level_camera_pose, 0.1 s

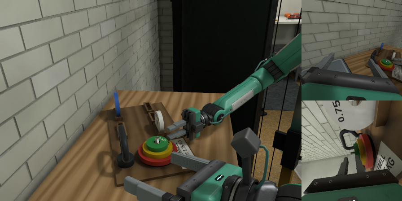R 47 474 744, -83 1 -56, 1 100 0, 23. L -3 278 322, -78 11 62, 62 22 75, 110. Base. Camera 558, -2 42 91, 100 5 0
R512619436417501444501600500023 L499569331422511562562522575110 B500500500

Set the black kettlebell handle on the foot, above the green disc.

R511618436417503444503600501023
